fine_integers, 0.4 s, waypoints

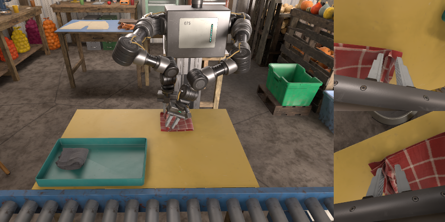R 346 -186 851, 0 0 -100, 19 98 0, 24. L 486 -184 855, 0 -42 -91, 5 -91 42, 25. Base. Camera 1445 -283 1572, -83 7 -55, 8 100 1
34625,-18570,85065,3049,31234,20,2371,48581,-18397,85461,27089,729,-166,2549,0,0,0

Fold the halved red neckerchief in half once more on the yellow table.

34728,-20137,85223,3043,31245,21,2545,48645,-20351,85077,26833,723,-202,2543,6,0,-3
